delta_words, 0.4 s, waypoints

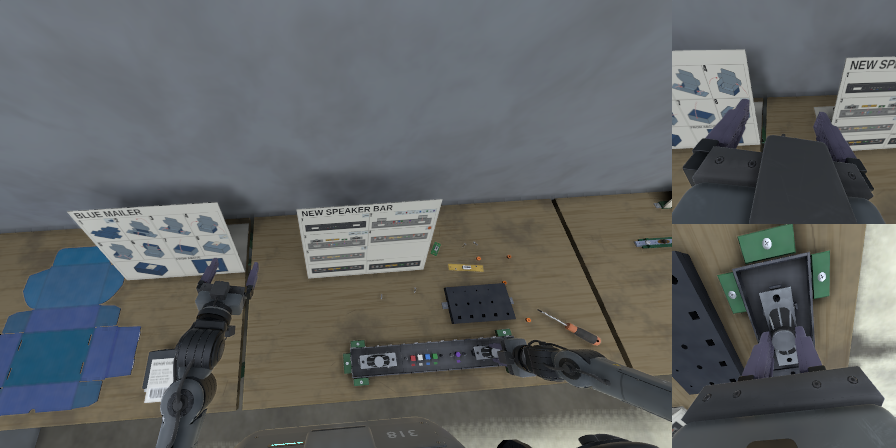R 533 901 -94, 0 100 0, 7 0 -100, 32. L -266 634 135, 0 46 89, 99 15 -8, 94. Base. Head -4 68. Camera 946, 0 93 38, 100 0 0

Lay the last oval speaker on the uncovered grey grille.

R down 3 open 15 L right 0 B500500500
